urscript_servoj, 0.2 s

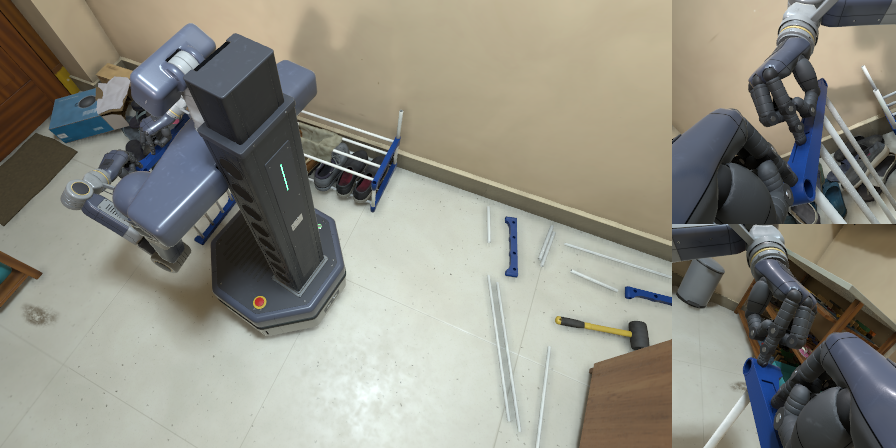R joints 37 32 -54 105 75 -71 -35, 430 12 583, 8 49 -87, 29 82 49, 0, tips 21 44 80, 17 52 126, 6 44 74, -10 40 67, -22 38 60. L joints 22 20 -11 109 69 -98 -45, 424 87 583, 12 -46 -88, -36 80 -47, 0, tips 21 -44 81, 17 -49 125, 7 -43 74, -10 -40 66, -23 -39 60. Torso joints 171. Base. Camera -592 334 1586, 31 -37 -88, -82 -56 -5
servoj([0.6531, 0.5628, -0.9391, 1.8376, 1.3096, -1.2420, -0.6191]) # right
rq_move(255) # right
set_thumb([0.021, 0.044, 0.080]) # right
set_index([0.017, 0.052, 0.126]) # right
set_middle([0.006, 0.044, 0.074]) # right
set_ring([-0.010, 0.040, 0.067]) # right
set_little([-0.022, 0.038, 0.060]) # right
servoj([0.3912, 0.3531, -0.1869, 1.9077, 1.2048, -1.7021, -0.7936]) # left
rq_move(255) # left
set_thumb([0.021, -0.044, 0.081]) # left
set_index([0.017, -0.049, 0.125]) # left
set_middle([0.007, -0.043, 0.074]) # left
set_ring([-0.010, -0.040, 0.066]) # left
set_little([-0.023, -0.039, 0.060]) # left
set_torso([0.171])
set_base([0.000, 0.000, 0.0000])

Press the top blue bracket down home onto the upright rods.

servoj([0.6497, 0.5557, -0.9565, 1.8055, 1.2771, -1.2572, -0.6305]) # right
set_thumb([0.022, 0.044, 0.080]) # right
set_index([0.024, 0.020, 0.109]) # right
servoj([0.3893, 0.3369, -0.1947, 1.8819, 1.1662, -1.7039, -0.8126]) # left
set_index([0.025, -0.020, 0.108]) # left
set_ring([-0.010, -0.040, 0.067]) # left
set_little([-0.022, -0.039, 0.060]) # left
set_torso([0.168])
